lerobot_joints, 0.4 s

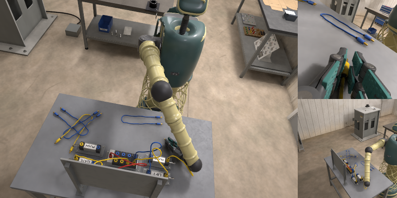R joints 105 -9 31 71 -31 -114 7, 655 -6 32, -72 -61 -34, -65 76 1, 13. Torso joints 641. Base. Camera 1301 -244 1299, -61 5 -79, -6 99 11
{"j1.pos": 105.5, "j2.pos": -9.0, "j3.pos": 31.0, "j4.pos": 70.8, "j5.pos": -31.5, "j6.pos": -114.0, "j7.pos": 6.5, "grip.pos": 12, "t1.pos": 640.7, "forward.pos": 0.0, "left.pos": 0.0, "turn_left.pos": 0.0}

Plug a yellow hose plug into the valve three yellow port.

{"j1.pos": 117.4, "j2.pos": -0.2, "j3.pos": 34.1, "j4.pos": 82.3, "j5.pos": -31.6, "j6.pos": -100.7, "j7.pos": 9.4, "grip.pos": 6, "t1.pos": 641.4, "forward.pos": 0.1, "left.pos": 0.0, "turn_left.pos": 0.0}
